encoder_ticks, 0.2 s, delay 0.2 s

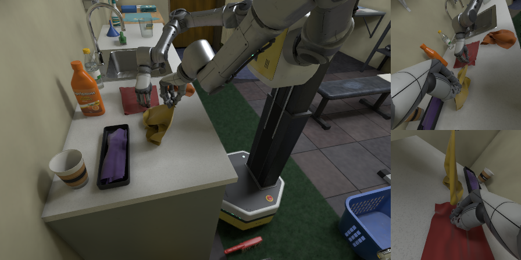R joints 60 58 -74 109 79 -39 -7, 619 -135 931, 1 4 -100, 37 93 4, 0, tips 19 51 133, 26 59 136, 6 55 134, -11 51 132. L joints 122 62 -145 129 4 -9 105, 526 116 1088, 2 -1 -100, -60 80 -2, 0, tips 19 -54 131, 25 -62 136, 6 -62 136, -12 -53 131. Torso joints 787. Base. Camera 642 734 1505, -23 -71 -66, -96 28 3
2731,2704,1206,3286,2951,1610,1972,0,19,51,133,26,59,136,6,55,134,-11,51,132,3441,2755,403,3511,2096,1948,3242,0,19,-54,131,25,-62,136,6,-62,136,-12,-53,131,787,0,0,2048

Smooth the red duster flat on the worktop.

2727,2699,1199,3279,2941,1607,1972,0,20,63,127,23,47,132,6,52,134,-11,51,132,3494,2736,387,3549,2132,1920,3272,0,20,-64,126,22,-47,130,6,-52,132,-12,-53,131,787,0,0,2048
